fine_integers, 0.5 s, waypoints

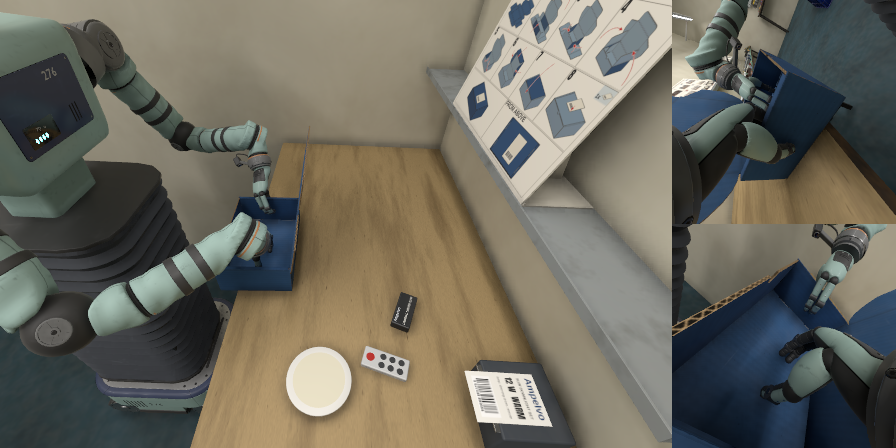R 444 -44 815, 1 0 -100, 5 100 0, 48, tips 13 9 104, 18 70 105, 3 69 105. L 436 122 840, 34 -8 -94, -4 99 -9, 5, tips 12 -37 103, 17 -55 104, 4 -55 103. Base. Camera 618 -539 1405, 1 73 -68, 100 2 3
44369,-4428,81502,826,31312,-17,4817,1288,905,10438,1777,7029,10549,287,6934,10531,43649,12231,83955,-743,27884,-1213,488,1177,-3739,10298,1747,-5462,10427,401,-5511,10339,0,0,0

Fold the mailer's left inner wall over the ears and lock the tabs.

44359,-4619,80424,837,31389,-440,5046,1225,892,10442,1771,6926,10551,380,7632,10733,43636,12149,81881,-711,27940,-1156,0,1247,-4608,9987,1749,-5312,10372,396,-5174,10253,-1,7,1
